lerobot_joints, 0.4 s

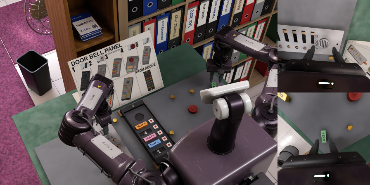R joints 93 59 -109 69 -74 7 135, 524 -463 81, 0 1 -100, 56 83 1, 33. L joints 99 21 -118 74 -68 15 52, 568 138 92, 0 0 -100, 100 -3 0, 60. Torso joints 817. Base. Camera -305 503 1441, 54 -34 -77, -54 -84 0
{"right_j1.pos": 92.6, "right_j2.pos": 59.3, "right_j3.pos": -108.8, "right_j4.pos": 68.8, "right_j5.pos": -74.4, "right_j6.pos": 7.3, "right_j7.pos": 134.6, "right_grip.pos": 30, "left_j1.pos": 99.2, "left_j2.pos": 20.8, "left_j3.pos": -118.3, "left_j4.pos": 74.3, "left_j5.pos": -67.9, "left_j6.pos": 14.8, "left_j7.pos": 52.4, "left_grip.pos": 54, "t1.pos": 816.9, "forward.pos": 0.0, "left.pos": 0.0, "turn_left.pos": 0.0}

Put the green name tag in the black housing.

{"right_j1.pos": 90.4, "right_j2.pos": 58.6, "right_j3.pos": -108.8, "right_j4.pos": 67.7, "right_j5.pos": -72.4, "right_j6.pos": 7.3, "right_j7.pos": 134.5, "right_grip.pos": 30, "left_j1.pos": 99.2, "left_j2.pos": 20.8, "left_j3.pos": -118.3, "left_j4.pos": 74.2, "left_j5.pos": -67.9, "left_j6.pos": 14.8, "left_j7.pos": 52.4, "left_grip.pos": 54, "t1.pos": 816.9, "forward.pos": 0.0, "left.pos": 0.0, "turn_left.pos": 0.0}
